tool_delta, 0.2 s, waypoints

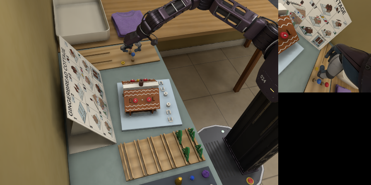R 1 738 821, 2 99 17, -99 4 -11, 16, tips 14 19 91, 14 60 91, 6 37 62, -8 34 55, -18 33 50. Base. Camera 1750, 4 79 62, 100 -5 0

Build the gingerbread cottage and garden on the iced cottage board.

R462520539499507517501t500500500i500500500m500500500r500500500l500500500 B500500500
